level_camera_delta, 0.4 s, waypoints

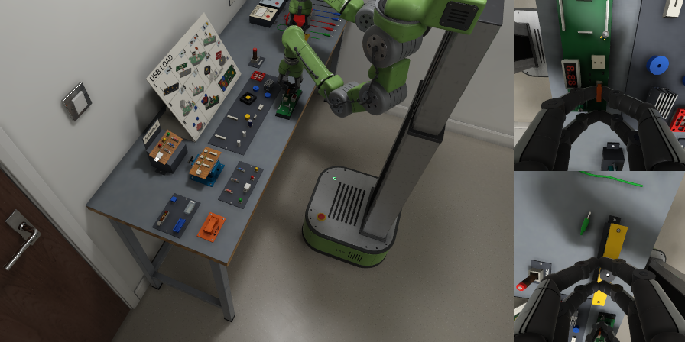R 173 1011 1465, 0 100 0, 99 0 -16, 0, tips 18 -7 146, 18 6 146, -18 5 146, -18 -8 146. L 129 1108 1214, 1 100 7, -93 -1 37, 0, tips 18 6 145, 18 -8 145, -18 -4 145, -18 5 145. Base. Camera 1997, 0 81 58, 100 1 0

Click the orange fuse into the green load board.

R498501501500500500500t500503499i500497499m500497498r500504498 L500501499500500499500t500475485i500536476m500533477r500467477 B500500500
